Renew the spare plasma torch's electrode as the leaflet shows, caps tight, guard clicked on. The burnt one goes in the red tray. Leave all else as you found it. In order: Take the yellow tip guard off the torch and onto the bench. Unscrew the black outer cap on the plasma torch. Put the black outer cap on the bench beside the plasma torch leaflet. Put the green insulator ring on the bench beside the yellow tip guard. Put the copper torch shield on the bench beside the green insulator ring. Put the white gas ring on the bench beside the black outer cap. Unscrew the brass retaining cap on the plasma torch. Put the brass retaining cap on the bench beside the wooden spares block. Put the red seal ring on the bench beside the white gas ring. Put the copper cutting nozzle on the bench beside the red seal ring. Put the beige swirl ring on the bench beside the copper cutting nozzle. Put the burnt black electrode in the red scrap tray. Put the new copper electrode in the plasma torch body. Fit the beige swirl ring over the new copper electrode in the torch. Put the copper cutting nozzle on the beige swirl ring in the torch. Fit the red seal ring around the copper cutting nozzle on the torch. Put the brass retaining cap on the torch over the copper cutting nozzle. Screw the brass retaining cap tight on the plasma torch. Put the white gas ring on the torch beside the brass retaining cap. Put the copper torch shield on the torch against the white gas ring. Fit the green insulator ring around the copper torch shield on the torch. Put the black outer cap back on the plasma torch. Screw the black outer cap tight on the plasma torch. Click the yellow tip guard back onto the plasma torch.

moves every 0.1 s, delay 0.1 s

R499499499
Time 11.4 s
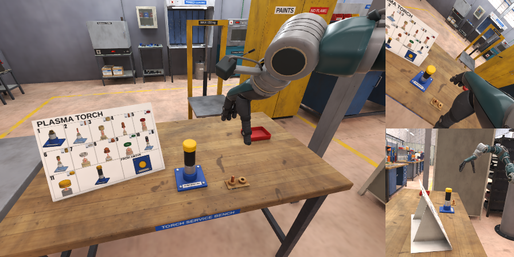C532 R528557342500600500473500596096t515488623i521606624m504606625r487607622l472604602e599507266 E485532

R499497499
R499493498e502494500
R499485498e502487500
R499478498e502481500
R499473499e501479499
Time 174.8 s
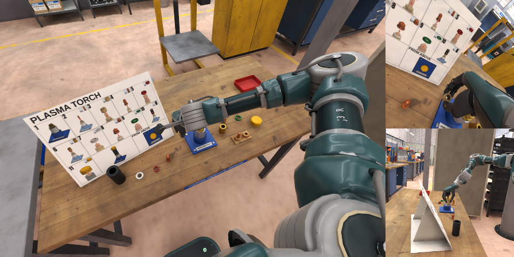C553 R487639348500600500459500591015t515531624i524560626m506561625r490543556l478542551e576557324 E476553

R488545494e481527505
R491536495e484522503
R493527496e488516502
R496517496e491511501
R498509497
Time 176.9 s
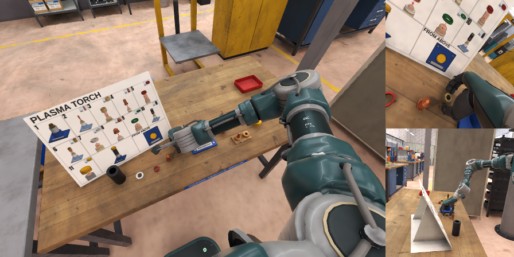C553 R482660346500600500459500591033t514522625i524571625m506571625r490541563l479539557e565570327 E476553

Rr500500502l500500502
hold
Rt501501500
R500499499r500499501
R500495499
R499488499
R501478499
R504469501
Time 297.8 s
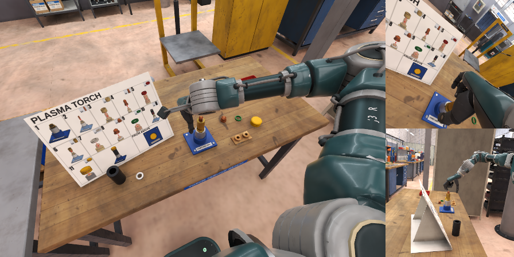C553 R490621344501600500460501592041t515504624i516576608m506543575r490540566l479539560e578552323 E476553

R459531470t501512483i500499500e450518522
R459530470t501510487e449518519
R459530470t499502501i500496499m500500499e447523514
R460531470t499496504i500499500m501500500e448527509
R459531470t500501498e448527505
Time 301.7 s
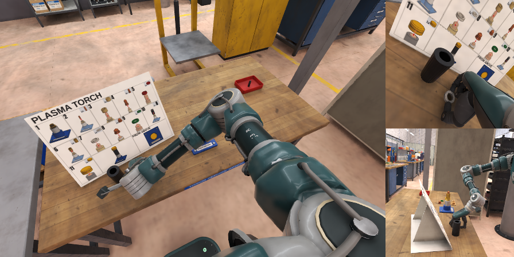C553 R449665314501600500460500592014t517525606i518566607m506543572r490540564l479539557e526584327 E476553

Rm500500497r500500497l500500498
R500501499m500500497r500500497l500500498
Rm500500497r500500497l500500498
Rm500500497r500501497l500501498
hold
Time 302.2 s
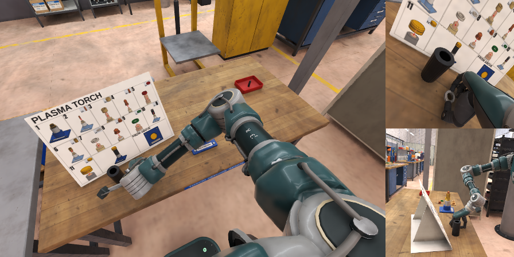C553 R448665314500600500460500591014t517526607i518566608m506543567r490540560l479540554e526584327 E476553

Rt500502499m500501498l500501498
hold
Rm500501498r499501499l500501499
R502498501
R507493505
R514485509
R521477514
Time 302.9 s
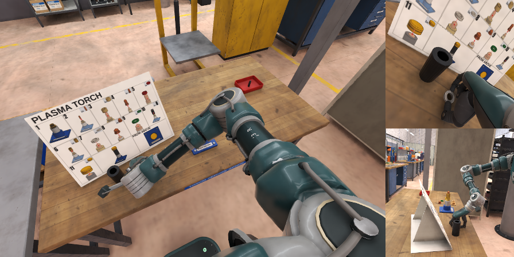C553 R450664315501600500460500592014t517526607i518566608m506545564r490542558l478541552e528583328 E476553

R527470518t500504498i501494498r500501499e534473510
R532464522t500503498i501495498r500501500e541467509
R534461524t499502499i500496499m500500502r500500501l501500501e546467505
R535461524l501499502e548466501
R536461524m500499503r500499502e549467496
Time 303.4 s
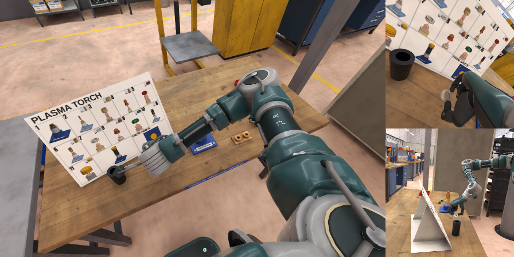C553 R466646326500600500460500592013t517527607i518565608m506545565r490542558l479541553e551566332 E476553

R536461524e549469491
R535461524e550471487
R535461525e550473483
R536461525
R536460525
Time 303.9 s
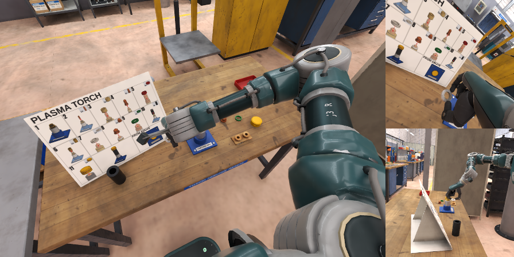C553 R482628338500600500459500591013t517527607i517565608m506544567r490541560l479540554e571554327 E476553

R537464525
R539470526e540489471
R538486526e535495473
R534506524
R525521517
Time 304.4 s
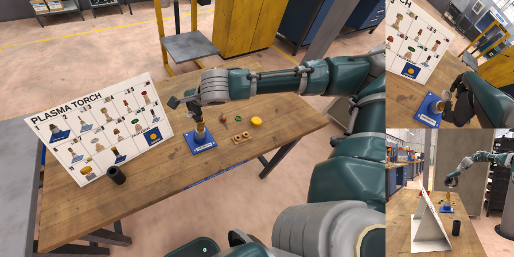C553 R504613354500600500459500591013t517527607i517565608m506544567r490541560l479540554e594548312 E476553

R512525508
R502520500
R499511498
R499503498
Rm500500501r500500501
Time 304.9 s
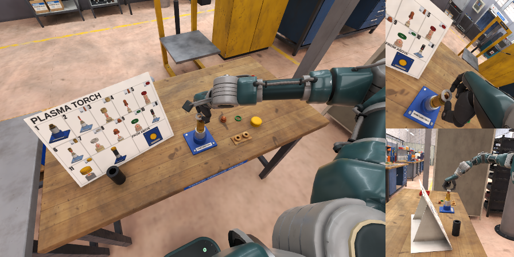C553 R508622357500600500459500591013t517527607i517565608m506544567r490541560l479540554e595551311 E476553

Rl500500501
hold
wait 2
R500499499
R502500500
R503500502
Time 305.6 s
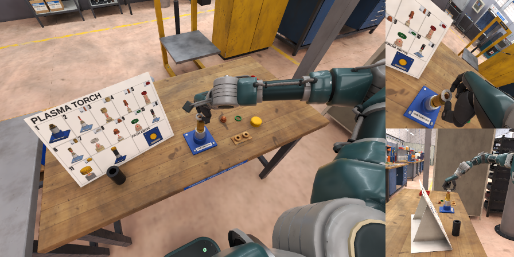C553 R509623357500600500459500591013t517527607i517565608m506544568r490541561l478540555e595551311 E476553

R504500502
R503501501
R501503499
R500505499
R499505499
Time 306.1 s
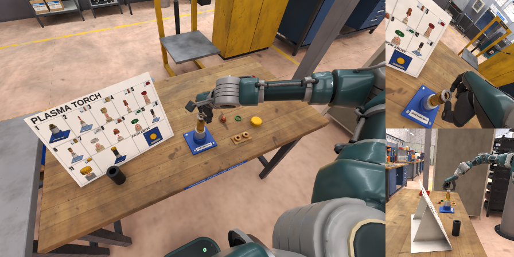C553 R510624358500600500460500591013t517527607i517565608m506544568r490541561l478540555e596551310 E476553

R499504499
R499505498
R500505498
R500505499
R500505499
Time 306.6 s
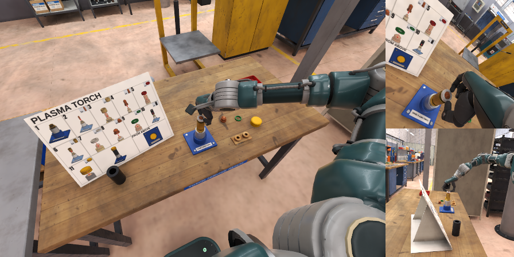C553 R510627358500600500460500591013t517527607i517565608m506544568r490541561l478540555e595552311 E476553

R499505499
R499504499
hold
hold
hold
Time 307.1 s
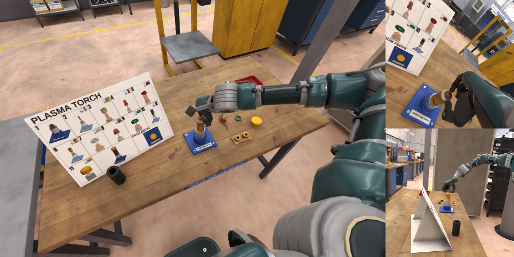C553 R510628358500600500459500591012t516527607i517565608m506544568r490541561l478540555e595553311 E476553

Rt500500499i500498499
Rt501500500i500499500
Rt500499500i500501500
Rt500498500i500502500
Rt499497500i499503500
Rt499497500i499503500
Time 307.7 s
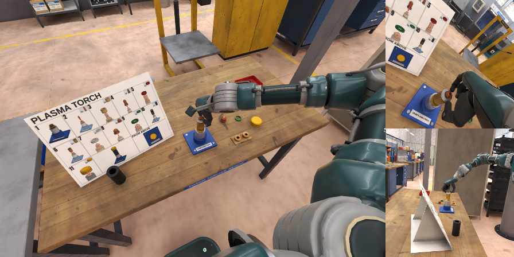C553 R510629358500600500460500591014t516526606i517566608m506544568r490541561l478540555e595553311 E476553

Rt499492500i499509499m500500502r500500502l500500502
Ri499509499m500500504r500499503l500499503
Rt500495500m500500505
Rr500499503l501499502
Rr500500502
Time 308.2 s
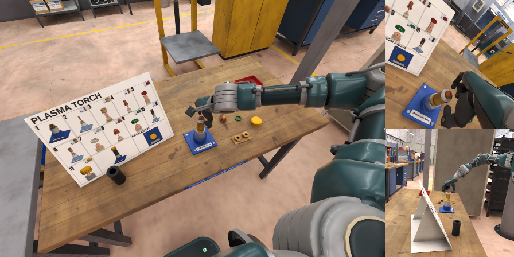C553 R510629358500600500460500591028t516517606i516577608m506544573r490540564l478539558e595553311 E476553

Rm500500501r500500502l501500501
Rl500500501
R500498498
R500494498
R499488498
R499479499
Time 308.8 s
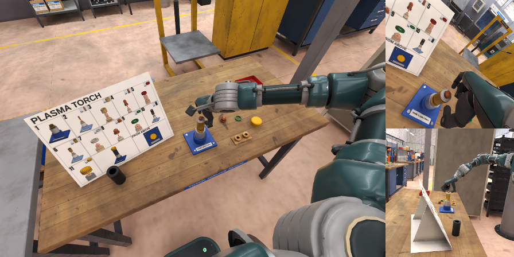C553 R510627358500600500460500591028t516517606i516577608m506544574r490540566l479539559e595553311 E476553

R499469499500500500500e504489495
R503464503
R510464510
R520477519
R529494528
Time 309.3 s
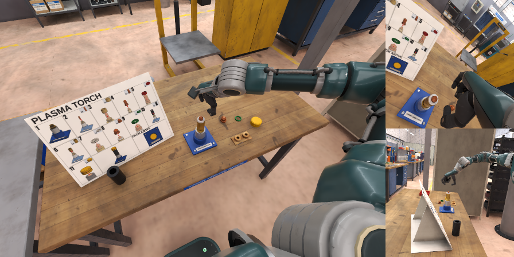C553 R513612361500600500460500591028t516517606i516577608m506544574r490540566l479539559e598549308 E476553

R531516530
R527533526
R522544521500500500500
R521547519
R521547519e493507509
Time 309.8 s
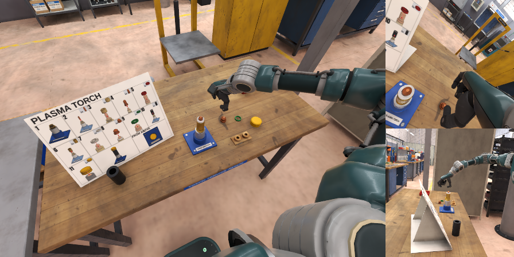C553 R527625375500600499460501591028t516517606i516577608m506544574r490540566l479539559e601552305 E476553

R521547519
R519545519
R518541516
R513534512
R508526506
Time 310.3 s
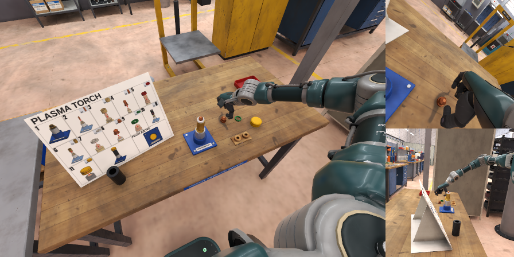C553 R537650386500600499460500592028t516517606i516577608m506544574r490540566l479539559e595558311 E476553

R502517502
R500509499
hold
hold
hold
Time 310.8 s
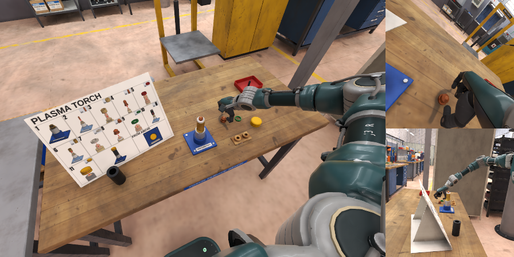C553 R538655387500600500460500592028t516517606i516577608m506544574r490540566l479539559e593560312 E476553

hold
R500505499t501505500i501495500
R500511500
R500516500t501503500i500498500e492505506
R499516499t500501499i500498499m500500499r500500499l500500499e492505506
R499512498t500499500i500499500m500500501r500500501l501500500
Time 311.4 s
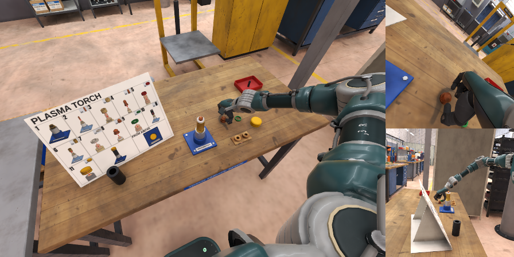C553 R538660387500600500460500592022t517521606i517573608m506544574r490540566l479539559e591561313 E476553

R500507498t500498500m500500501r500501500
R500502498t500502500i500496500m500500499r500500499l500500499
Rt500501500i500499500m500500499r500500499l500500501
R499500498t500504499i500497499m500500498r500500498l500500499
Rt500501500i500502500m500500501r500500501l500500501
Rt500502500i500498500
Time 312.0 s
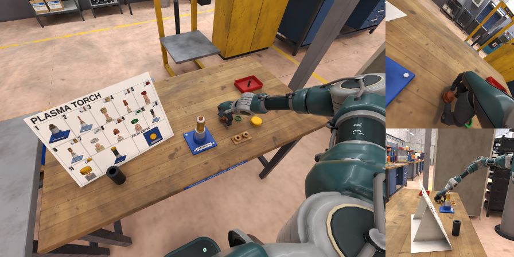C553 R538663387500600500460500592018t516523606i517569607m506544573r490540565l479539559e590563314 E476553

Rt501504501i501496501
hold
Rt501504500i501495500
Ri500495500
Rt500502500i500495500
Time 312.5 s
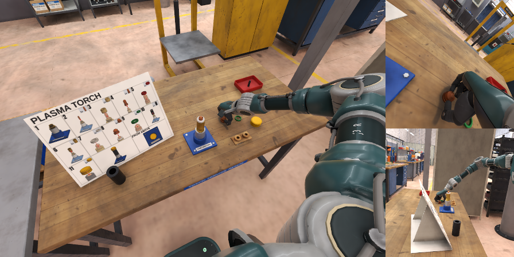C553 R538663387500600500460500592012t517527607i518565608m506544574r490540566l478539560e590563314 E476553

Rt500498499i500499499
Rt500501499i501498498m500500498r500500498l501500498
Rt500503498i501497497m500500497r500500497
Ri500497499m500500497l501500497
Rt500504499i500496499m500500497r500500497l501500497
Ri500495499m500500497r500500497
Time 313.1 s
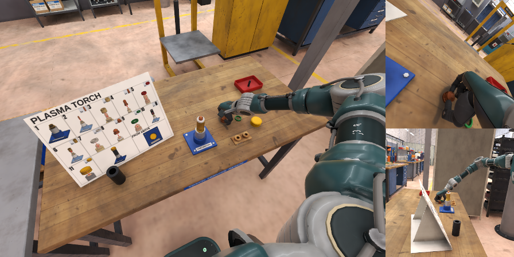C553 R538663387500600500460500592010t517529606i518563607m506544571r490540563l479539557e590563314 E476553

Rm500500497r500500497l501500498
R499498498i501494498m500500497r500500497l500500498
R497493496m500500497l500500498
R493485493m500500497r500501497l500500498
R489473488
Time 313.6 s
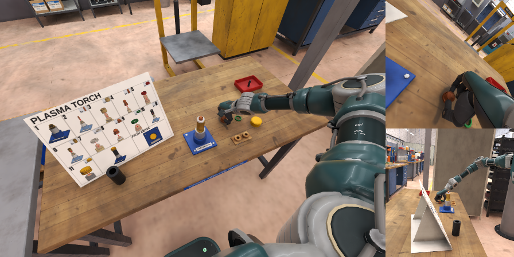C553 R538661386500600500460500592009t518529607i518563608m506544567r490540559l479539554e590562314 E476553

R486464485t500503498m500500497l500501498
R482456482
R479451480m500501498r499501499
R478448479e511484491
R478448479r500501499l500501499
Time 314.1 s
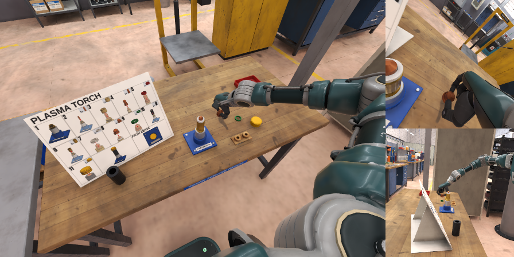C553 R530640378500600500460500592010t518529606i518563608m506544563r490541557l479540552e597557309 E476553

R478448479
R478449478
R475454475r499502499l500501500
R470463471
R467484469
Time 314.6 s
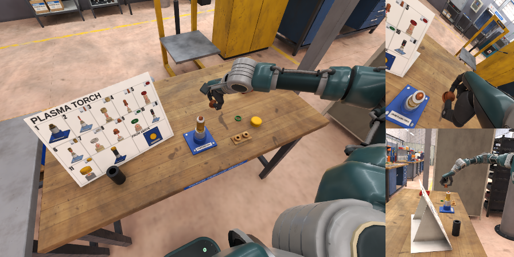C553 R516614366500600500460500592010t518529606i518563608m506545563r490543556l478542551e600550306 E476553

R469504470e487497513
R479517479
R490519489
R498515496
R500507498
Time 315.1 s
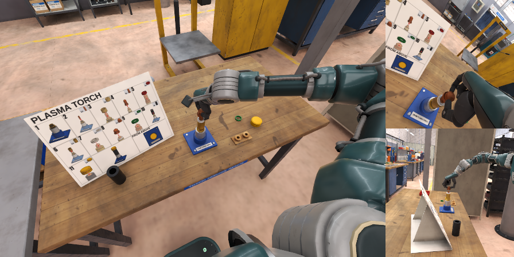C553 R508620357500600500460500592010t518529606i518563608m506545563r489543556l478542551e595551311 E476553

hold
R499500498
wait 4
R499500499501500500500
R499501499
R500503498
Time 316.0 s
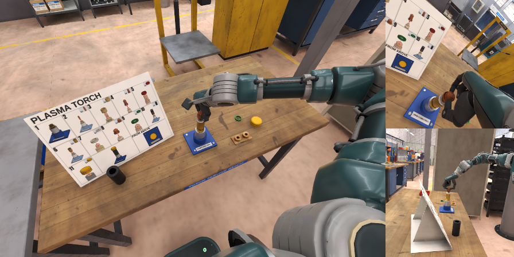C553 R508621357500600500460500592010t518529606i518563608m506545563r489543556l478542551e595551311 E476553

R500504499
R500504499
R499504499
R499504498
R499504498
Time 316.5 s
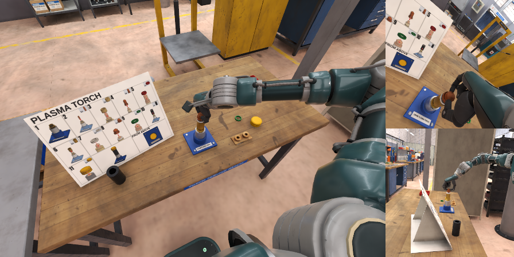C553 R508623357500600500460500591010t518529606i518563608m506545563r489543556l478542551e595552311 E476553

R499504499
R500503499
Rt498503498i501494497
hold
hold
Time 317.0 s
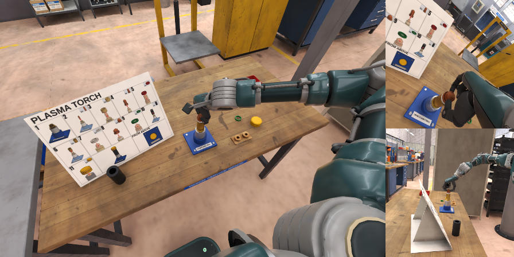C553 R508624357500600501459499591010t517529606i518564608m506545563r489543556l478542551e595552311 E476553

hold
Rt500501500i501497499
Rt501500500i500499500
Rt500499500i500501500
Rt500498500i500502500
Rt499497500i499503500
Rt499496500i499503500
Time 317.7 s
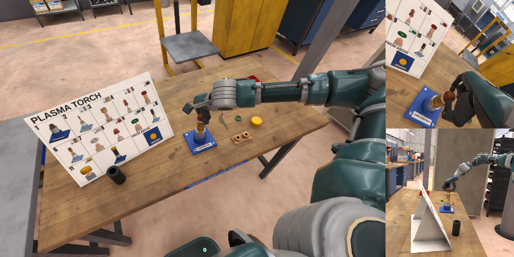C553 R508625357500600501460500591013t517527606i518566608m506545563r489543556l478542551e595552311 E476553

Rt499491501i499508500m500499504r500498504l500499503
Rt499492501i499509500m500498507r500499503
Rt500494500m500498507r500498506l501498506
Rm500500506l501499503
Rm500501505r500500504l500500503
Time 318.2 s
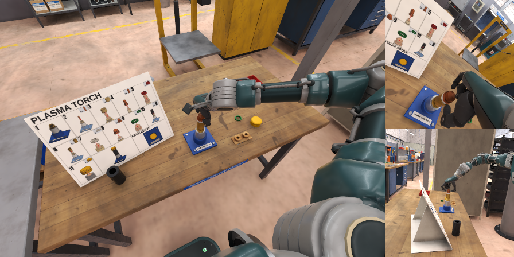C553 R508625357500600501460500591026t516518607i516575608m506542570r490541561l478540555e595552311 E476553

Rr500500502l500500502
Rr500500502
Rr500500502
Rr500500502l501500501
R499499498
R499494498r500499501
R499487499l500499501
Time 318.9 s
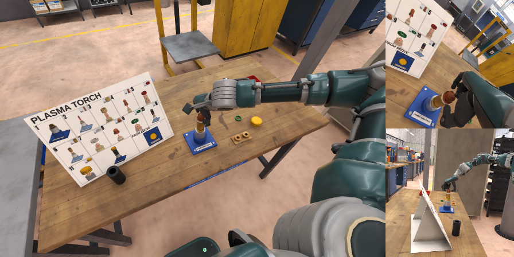C553 R508624357500600500460500591027t516518607i516576608m506544574r490541565l479540559e595552311 E476553

R499478499
R499469498
R505463502
R515464509
R527478517e516494482
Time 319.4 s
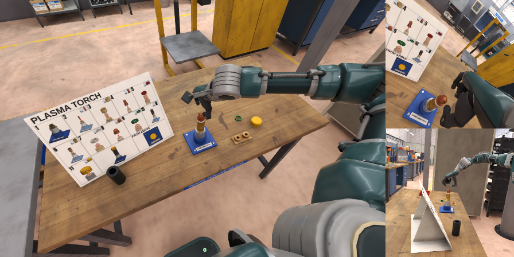C553 R510610358500600501460499591027t516518607i516576608m506544574r490540566l478539560e599549307 E476553

R536499523
R538519525
R536534523
R533540521
R532542520
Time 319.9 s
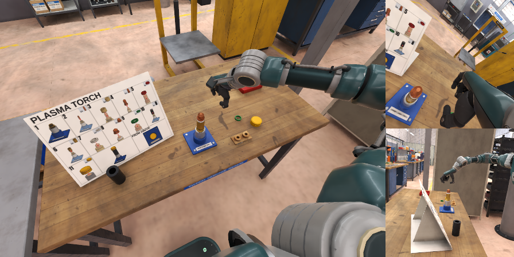C553 R525614369500600500459500591027t516518607i516576608m506544574r490540566l478539560e604550301 E476553

R532542520
R533542520500500499500
R533541520
R532542520
R531540519e490505512
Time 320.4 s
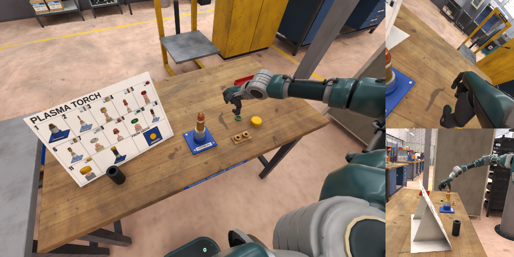C553 R544638381501600500459501591027t516518607i516576608m506544574r490540566l478539560e602555303 E476553

R528536517
R523529514
R516524509
R508515505
R503508501
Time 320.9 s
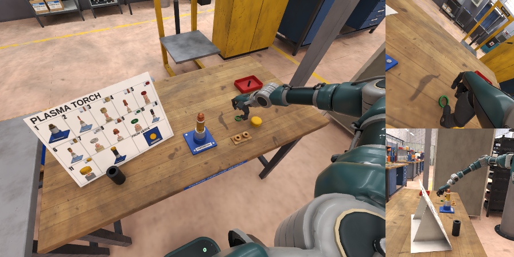C553 R556654389501600500460500591027t516518607i516576608m506544574r490540566l478539560e598558307 E476553

hold
hold
hold
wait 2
R498499498
R497498497
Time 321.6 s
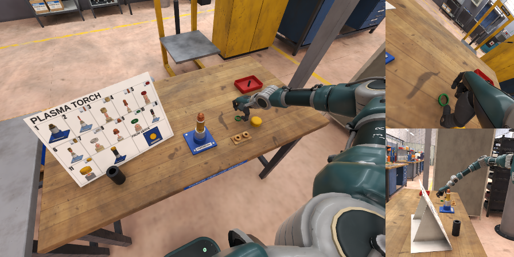C553 R557657390501600500460500592027t516518607i516576608m506544574r490540566l478539560e597559309 E476553

hold
hold
R499499498
hold
R499500498
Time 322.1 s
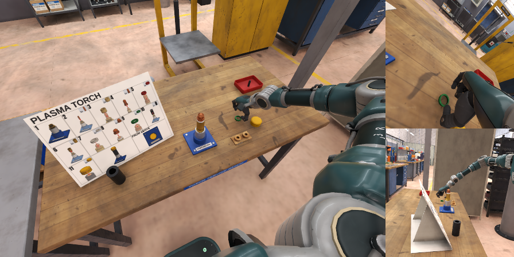C553 R556656390501600500460500592027t516518607i516576608m506544574r490540566l478539560e597559308 E476553

R499505498
R501510498
R501515498
R501517497
R499513497
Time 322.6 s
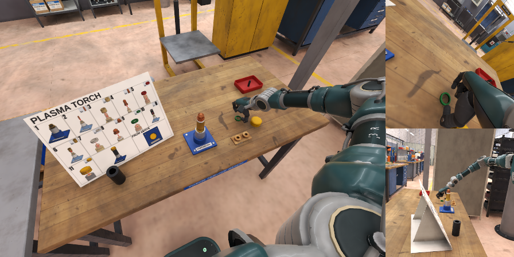C553 R557660390501600500460500592027t516518607i516576608m506544574r490540566l478539560e596561310 E476553

R499507498
R499502498
hold
R498499497
hold
R498499497500500501500t500503500i500497500
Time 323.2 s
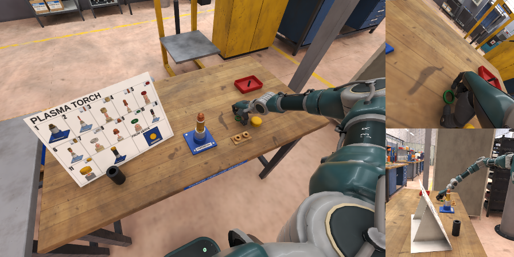C553 R557665390501600500460500592027t516518607i516576608m506544574r490540566l478539560e594563311 E476553

Rt501505500i501495500
R499499498500500500500i501495500
Rt500503500i501495500
Ri501495500
Rt500501500i501495500
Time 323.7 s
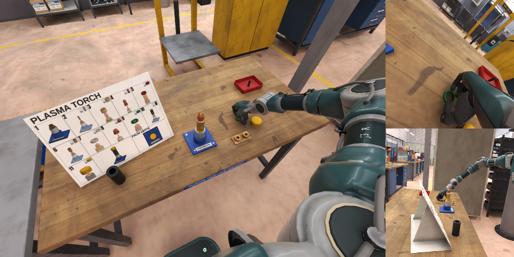C553 R557665390500600500460500591019t517523607i517570608m506544574r490540566l478539560e594563311 E476553

Rt499496500i500495500
R498499497t500501499i500498499
Rt500504498i500498498m500500497r500500497l501501498
hold
R498500497t501505499i501497499m500500497l501501497
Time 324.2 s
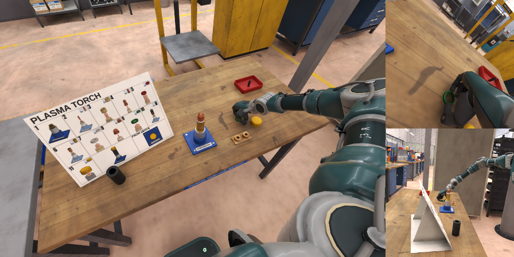C553 R557665390500600500460500591017t517523606i517567608m506544572r490540564l479539559e594563311 E476553

Ri501495499m500500497r500500497
Rt500502500i500496499m500500497l500500498
Ri500495499m500500497r500500497l500500498
Rm500500497r500500497l500500498
Ri501495498m500500497l501501498
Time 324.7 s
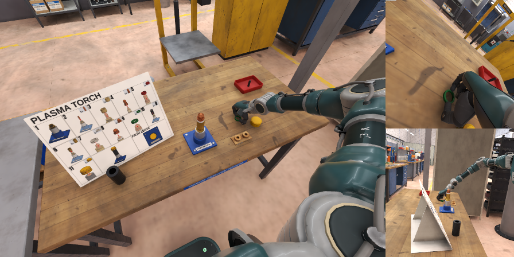C553 R557665390500600500460500591016t517525606i517568608m507544568r490540561l479540555e594563311 E476553

Rt500502499r500501498l500501498
hold
hold
R497494496m500501499r500501499l500500499
R495486495e507499494
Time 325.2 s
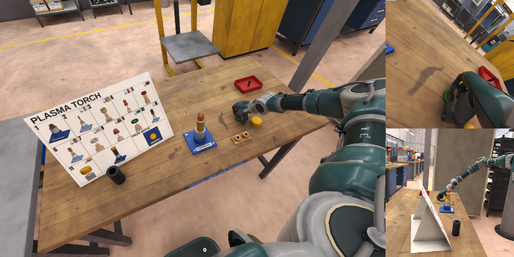C553 R557665390500600500460500591016t517525606i517567608m507544565r490541558l478541553e594563311 E476553

R489477491e512496489
R483471486t499500499i500497499m500500501r500500501l501500501e513492488
R475464482m500499502r500500502
R470459480m500499503l501499502
R469458479t500501499
